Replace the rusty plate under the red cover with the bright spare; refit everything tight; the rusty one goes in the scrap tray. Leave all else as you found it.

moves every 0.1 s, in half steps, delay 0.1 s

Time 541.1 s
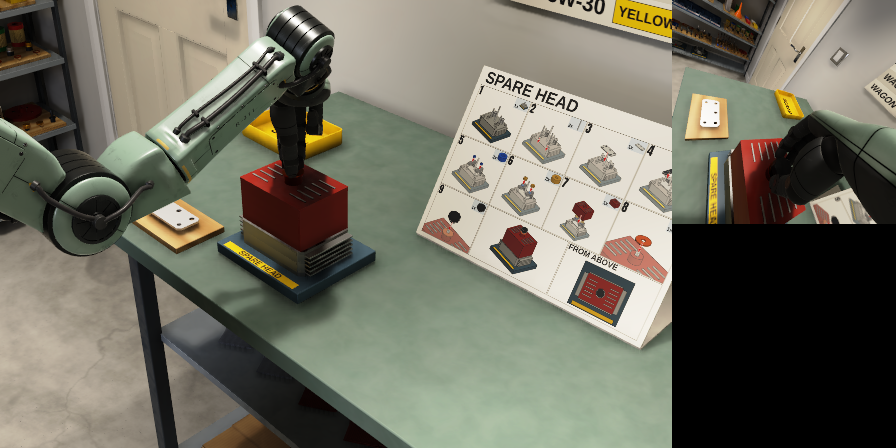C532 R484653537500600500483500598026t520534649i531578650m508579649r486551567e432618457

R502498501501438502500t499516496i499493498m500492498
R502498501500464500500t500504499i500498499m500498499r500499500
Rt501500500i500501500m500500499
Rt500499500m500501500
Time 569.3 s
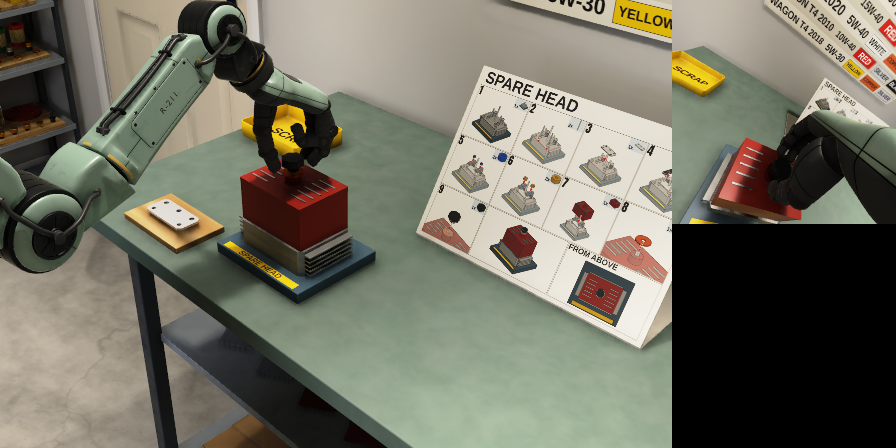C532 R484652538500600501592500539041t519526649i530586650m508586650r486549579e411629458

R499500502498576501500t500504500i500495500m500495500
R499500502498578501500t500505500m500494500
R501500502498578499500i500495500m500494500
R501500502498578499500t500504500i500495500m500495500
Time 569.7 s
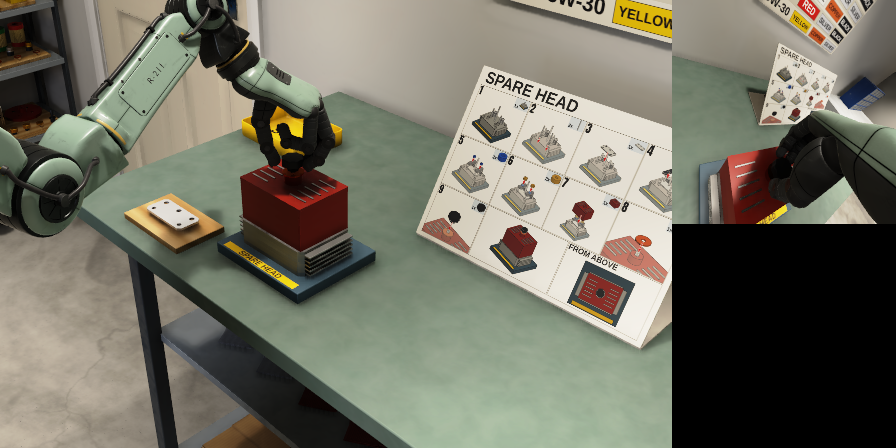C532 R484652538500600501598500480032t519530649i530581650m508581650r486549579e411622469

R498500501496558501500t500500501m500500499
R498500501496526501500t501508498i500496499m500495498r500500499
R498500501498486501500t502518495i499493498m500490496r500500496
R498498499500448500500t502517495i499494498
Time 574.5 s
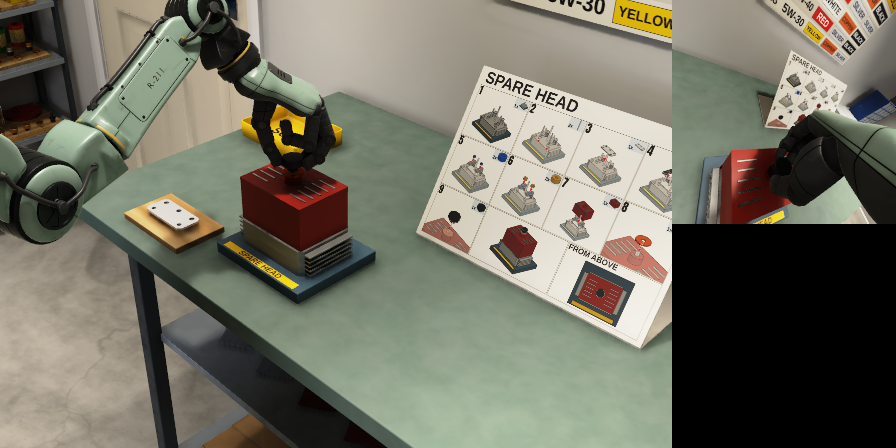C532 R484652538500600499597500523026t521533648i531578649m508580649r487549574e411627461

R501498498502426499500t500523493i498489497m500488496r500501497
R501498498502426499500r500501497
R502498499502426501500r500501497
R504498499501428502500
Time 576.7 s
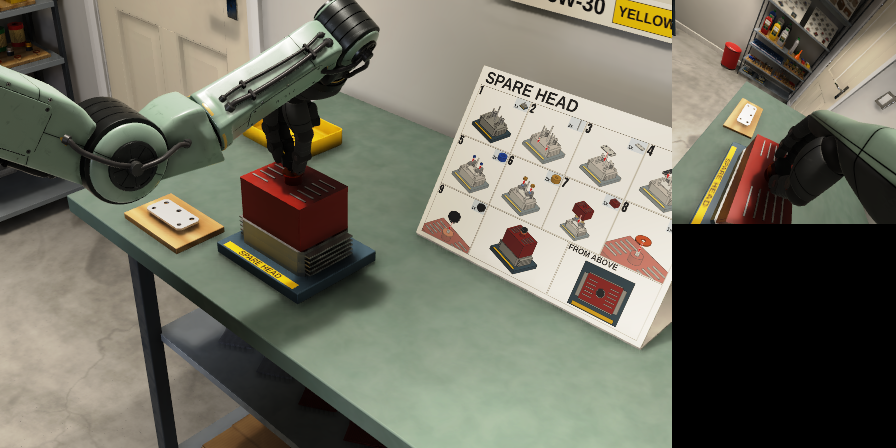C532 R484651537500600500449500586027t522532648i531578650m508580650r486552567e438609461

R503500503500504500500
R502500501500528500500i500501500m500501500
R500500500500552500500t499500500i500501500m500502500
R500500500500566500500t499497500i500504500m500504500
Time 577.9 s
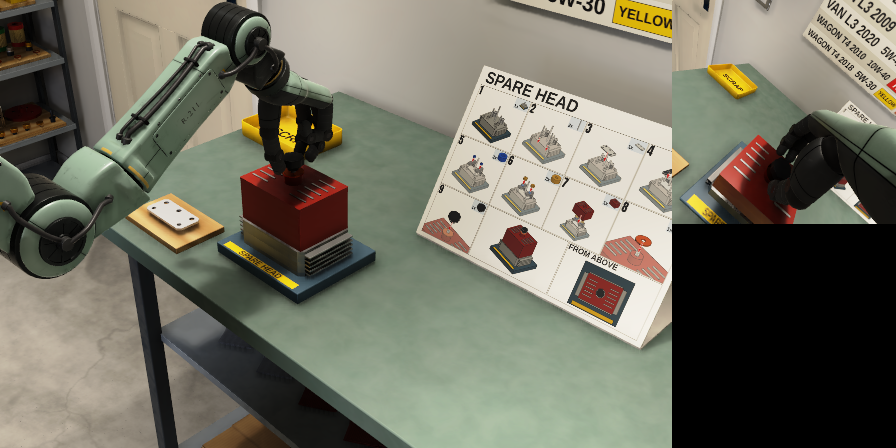C532 R484651538499600501573500569041t520526649i531586650m508586650r487548579e414630454

R499500502498574499500
R501500502498574499500
R501502502498576501500t500503500i500498500m500497500
R501500502498578501500t500505500i500494500m500495500
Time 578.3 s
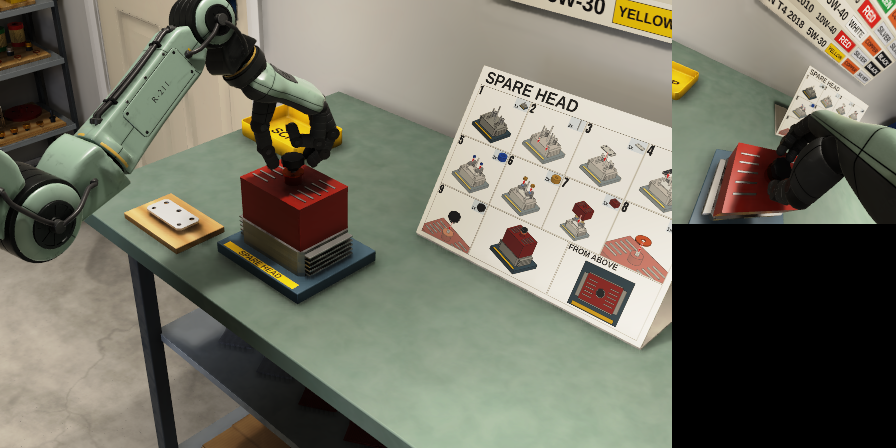C532 R484652538499600501598501518040t520527649i531586650m508585650r487548579e411627462

R501500502498578499500i500496500m500495500
R501500502498580499500t500504500i500496500m500495500
R498498501498572499500t500504500i500496500m500495500
R498498501498544501500t500499500i500496500m500499500
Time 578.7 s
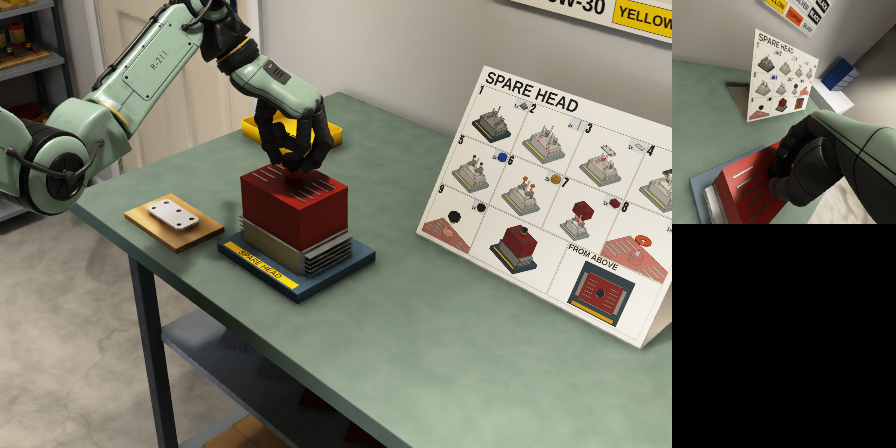C532 R484651538500600501592500461030t520531649i531580650m509581651r487548579e412617474

R500500500498508501500t500504499i500499500m500496498
R500500500498466501500t501514496i499495498m499491496r500501497
R498500499500436500500t502524493i498491497m499487495r500500496
R498498499500424500500t502525493i498490497m499487495
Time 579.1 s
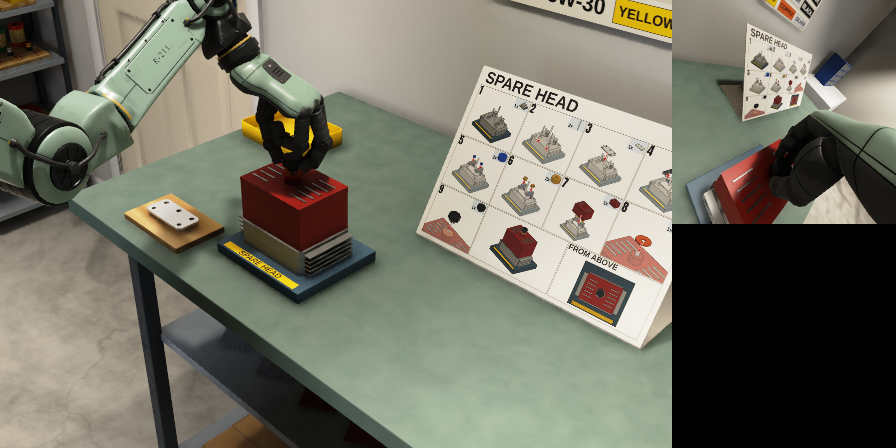C532 R484652538500600500598500479027t520533648i531578649m508580650r486549577e411621470

R499498498500420500500m500486495r500500497
R501498498500422500500i499490497r500500497
R501498498502424499500t500523493r500500497
R501498498502426499500r500501497
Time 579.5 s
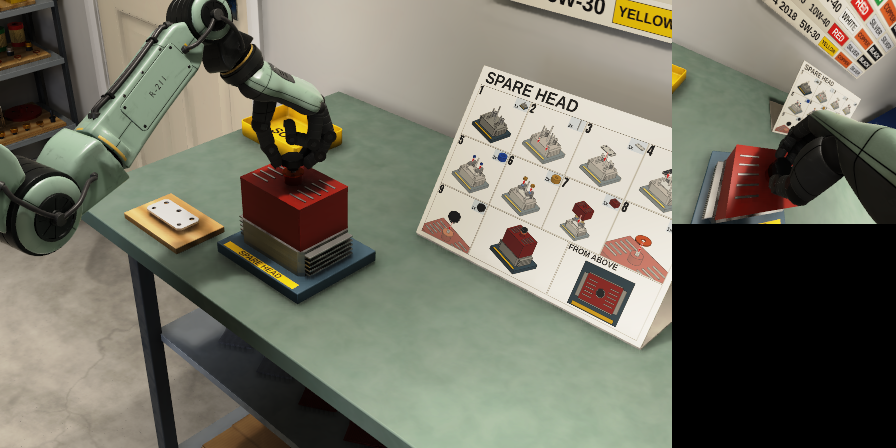C532 R483652538500600499592500538026t521534648i531578649m508580650r487549573e411629459

R502498499502426501500r500501497
R504498499501426502500
R504500499501428502500r500501497
R504500499502428501500
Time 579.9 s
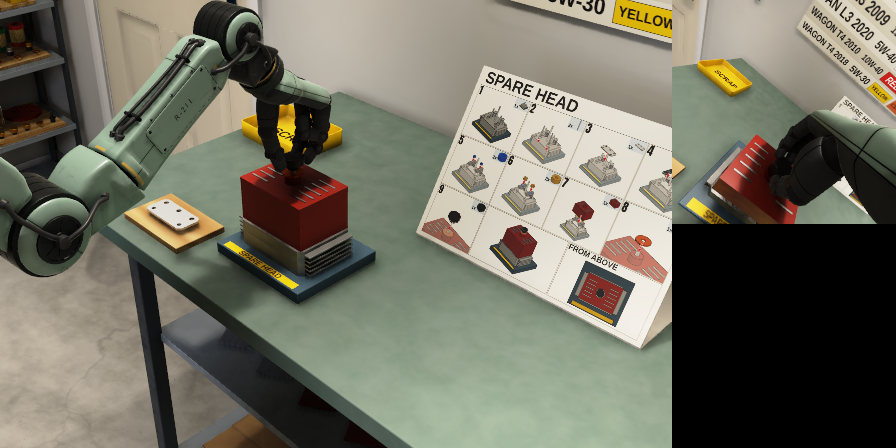C532 R483651538500600499557501582026t520533648i531578649m508580650r486550570e417629454

R504500499502426501500
R504498499502426501500t500523493r500501498
R504498501501424502500
R504500501501422502500
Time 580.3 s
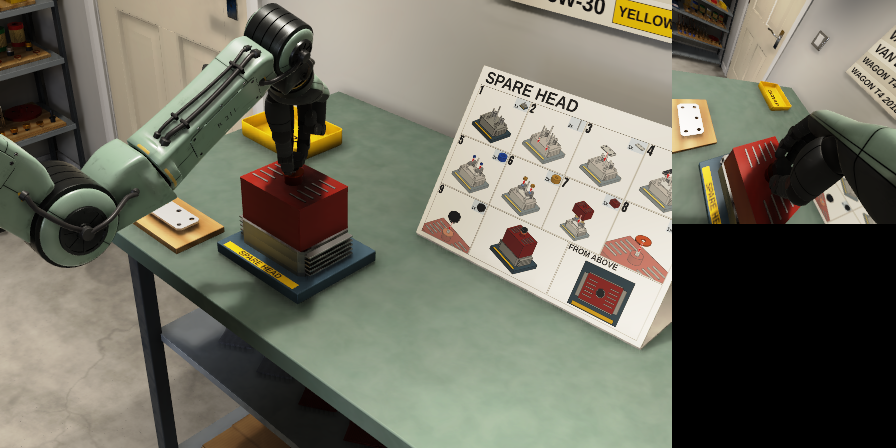C532 R483652537500600499503501600026t520533648i531578649m508580650r486551567e426623454

R504498501501424502500
R505498503501428502500
R505496503501442502500
R503494503500470500500
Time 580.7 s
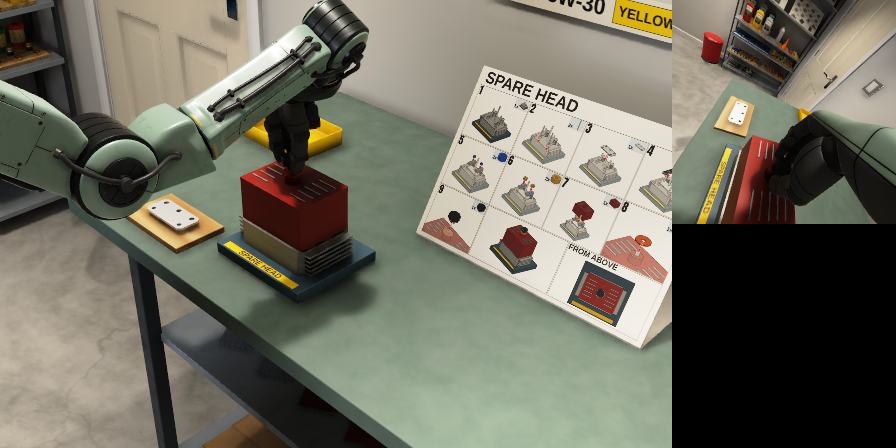C532 R484651537500600500452500588026t521533648i531578649m508580650r486551567e437610460

R503492503500492500500
hold
Rt499522493i498492498m499487495
Rt499516496i499495499m499490497r500501500
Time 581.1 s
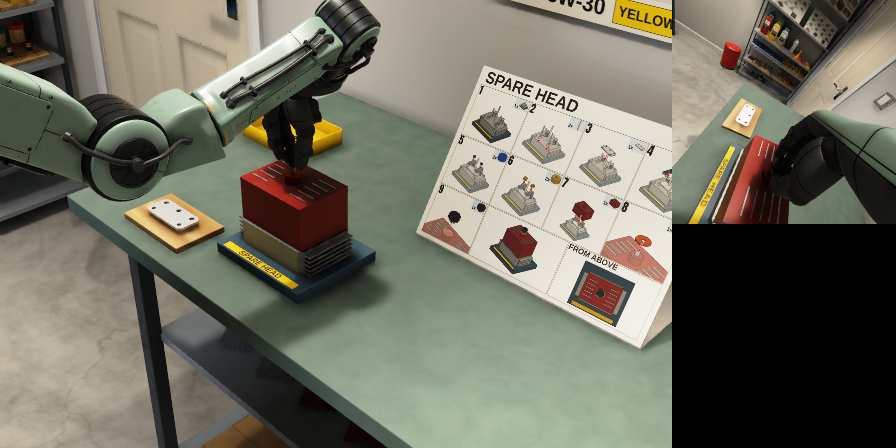C532 R484650538500600500449500586026t520533648i531578649m508580650r486551567e439609461

R499498498
Rt499515496m500490496
R499494498
R503484495500502500500
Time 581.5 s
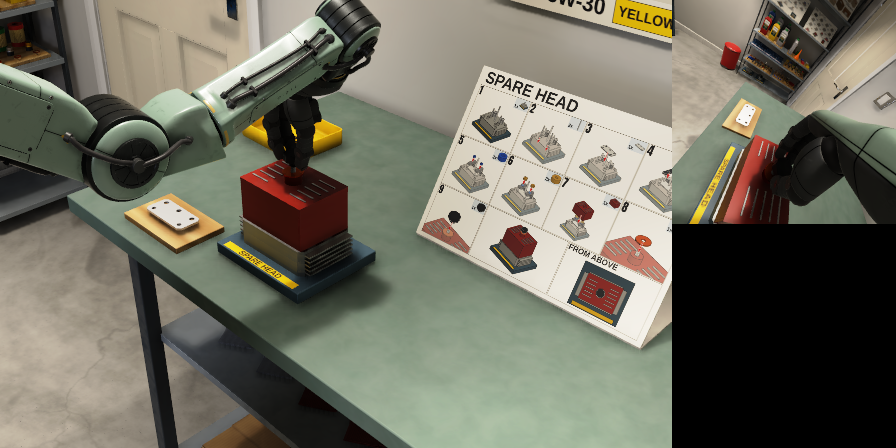C532 R484650538500600500449500586027t519533648i531578649m508580650r486552567e439609461

R509478481500506500500
R519480454500512500500
R529488430501518502500
R536498416501520502500t502518495i499493498m500488496
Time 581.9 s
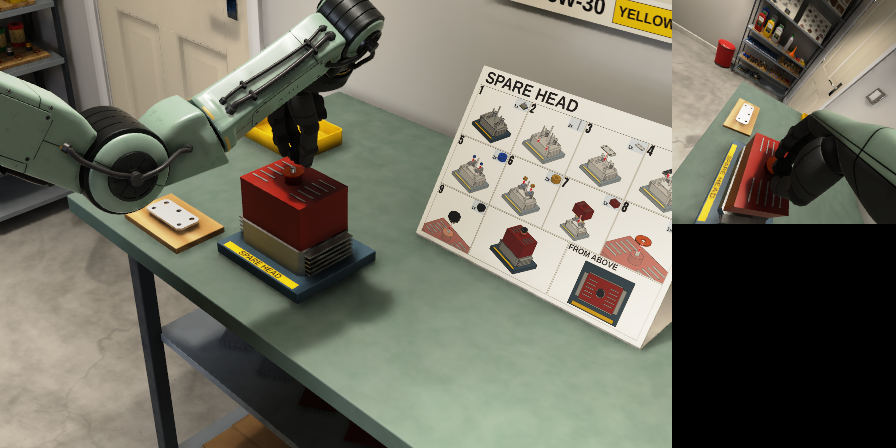C532 R488646528500600500457500590027t518533648i531578649m508581650r486552567e439613455

R538510409500520500500t502521494i498492498m500487495
R540518409498522501500t502523493i498491498m499485495
R538522409498522501500
R537526412498522501500i499491497
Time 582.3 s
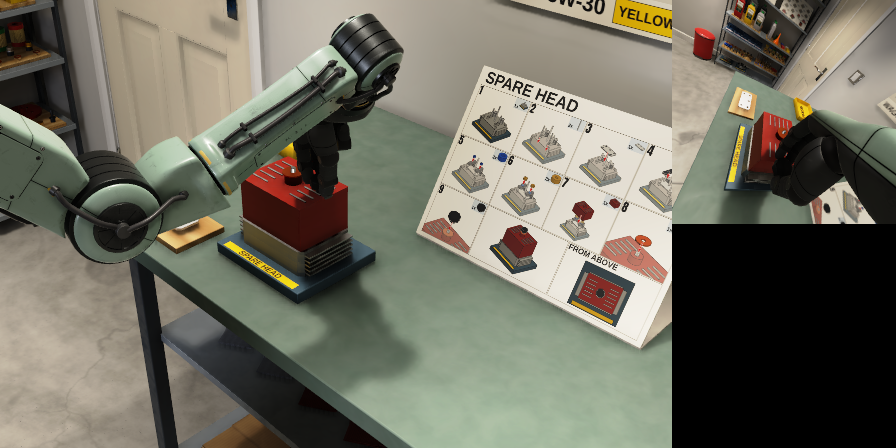C532 R497649508500600500473500596026t518533648i530577650m508580650r486552567e438620442

R537536414498522501500t503523493
R535548421500520500500t502522493i499492497m500487494
R531560428500520500500t502516496i499495499m500490496
R526572440498522499500t502517496m500489496
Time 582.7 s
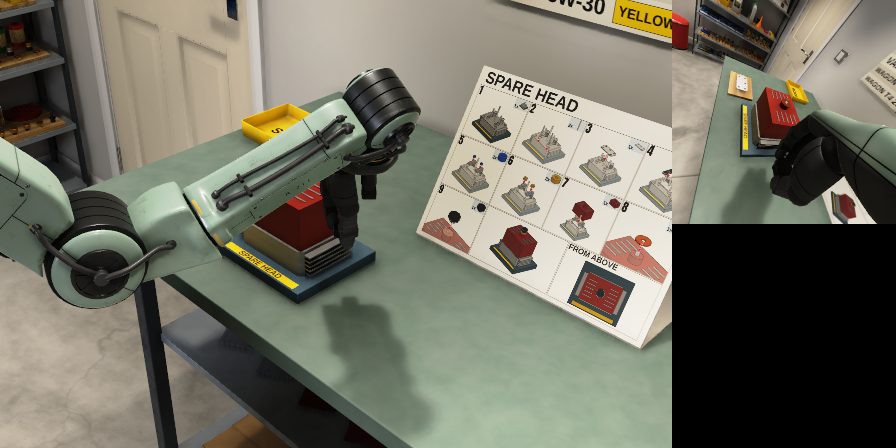C532 R504660490499600501489499599026t519533648i531577649m508580650r486552567e436626432

R520584451498522499500
R515592463499522498500t501520495i499492498m500488496
R512590474499520498500t501522493i498491497m500487495
R507584486499518498500t501523493m500486495
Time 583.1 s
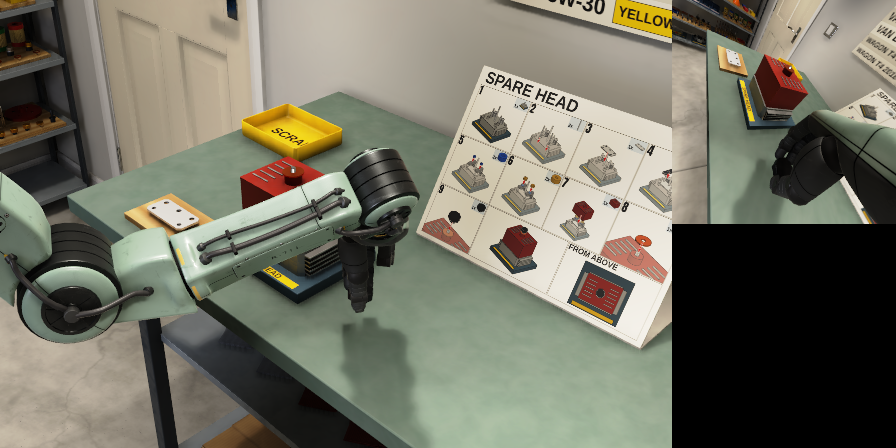C532 R508679481499600500506500600026t519534648i531578650m508580650r486552567e430631426

R502572493499516498500i498491497
R499552498499510498500
R498534501
R501520502
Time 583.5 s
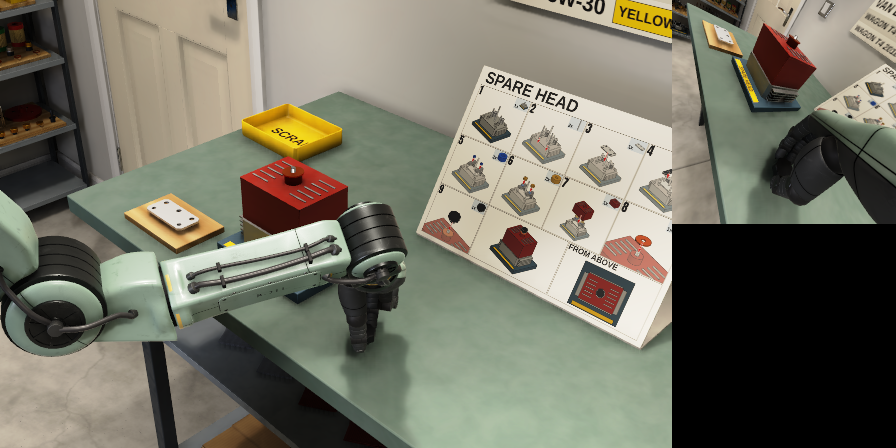C532 R508691480500600500514500599026t519534648i530578649m508580650r486552567e427633425

R501510502t501514496i499494498m500491497
Rt500502500i500499500m500498500
Rt500499500i500501500m500501500
R500500500
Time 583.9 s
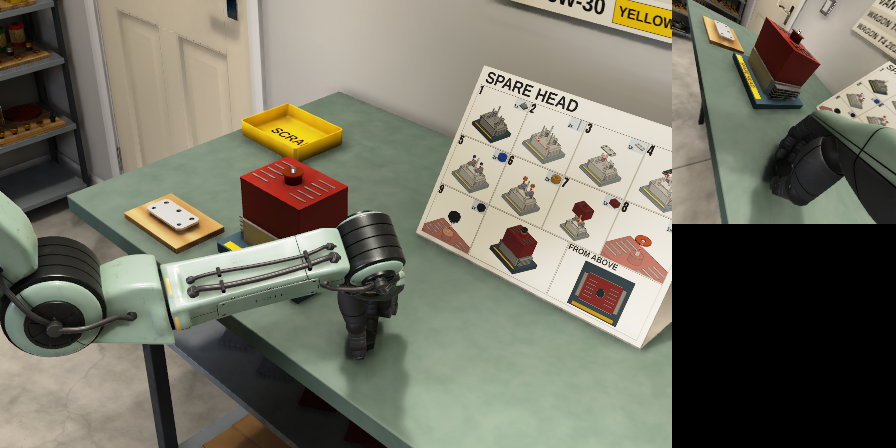C532 R509693480500600500514500599029t519532649i531578650m508581651r486552567e427633425

Rt500500499i500501500m500501500
Ri500501500m500501500
Rt500497500i500504500m500504500
Rt500492500i500510500m500508499r500498505
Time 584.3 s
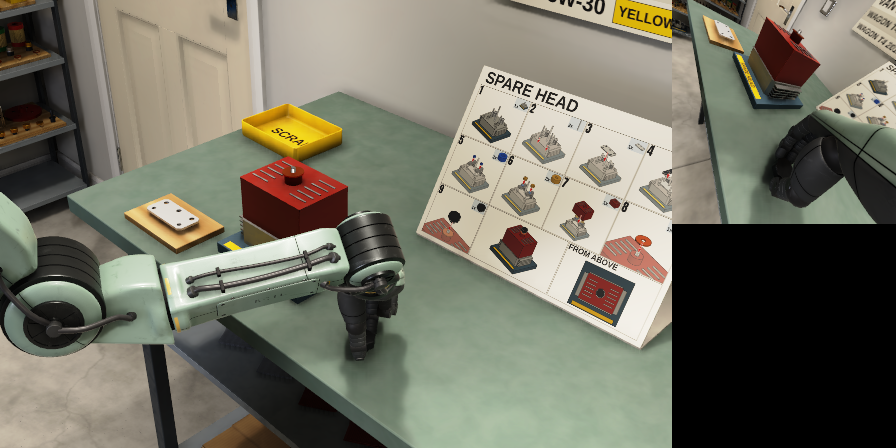C532 R509693480500600500514500599032t519531648i531580650m508583651r486552567e427633425

Rt501490500i500510500m500508499r500496508
Rt501494500i500506500m500504499r500497509
Rm500501500r500499507
Rr500500505
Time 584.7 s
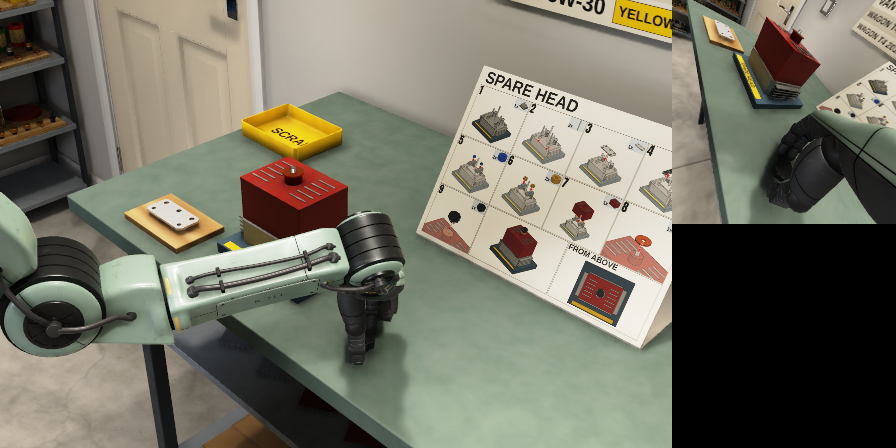C532 R509693480500600500514500599048t520522648i531589650m508590650r486549576e427633425

hold
hold
R500484500r500500501
R501466502500502500500t500498500i500503500m500502500
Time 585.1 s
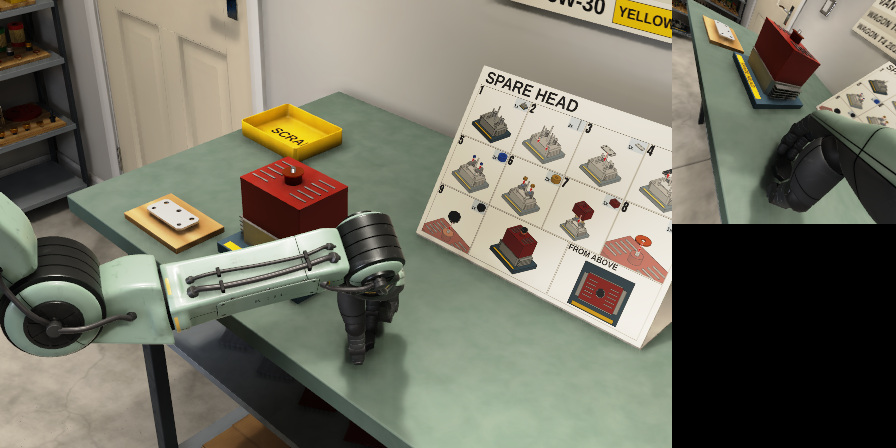C532 R509693480500600500514500599048t520522648i531589650m508590650r487549579e427633425

R500452506500506500500t500494500i500506500m500506500
R500444516500510500500t500491500i500509500m500509500
R501442535501514502500t500489500i500510500m500511500
R503446553501516502500t500489500i500511500m500511500
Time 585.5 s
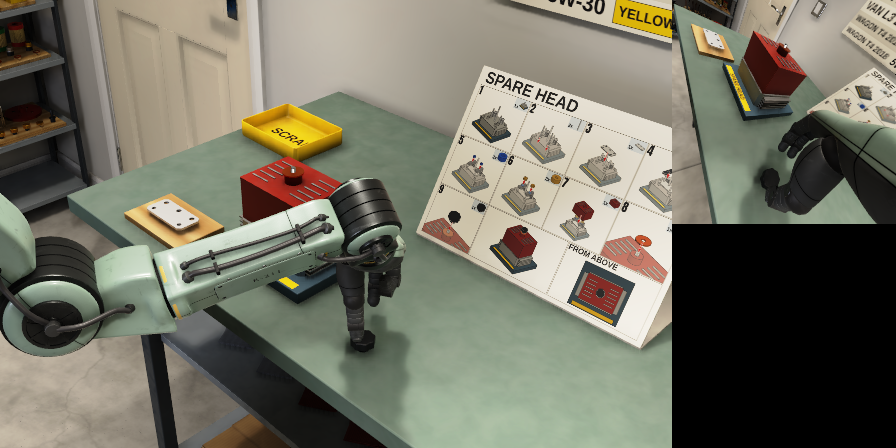C532 R509680484500600500521500598065t520514648i531598650m508599650r486549580e427633427

R507454560500516500500t500488500i500511500m500511500
R509458566500516500500t500488500i500511500m500511500
R508462568500516500500t500488500i500511500m500511500
R506462569500516500500t500489500i500511500m500511500
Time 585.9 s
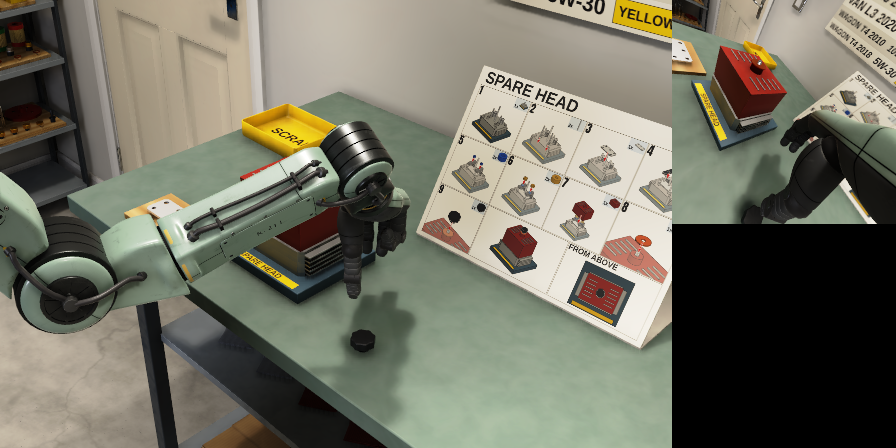C532 R511670499500600500533500594094t519500648i531612650m508613650r486549580e429630434

R500464570500516500500t500489500i500511500m500511500
R496464571501516498500t500491499i500506500m500510500
R484466566501518498500i500505500
R473464563500520500500
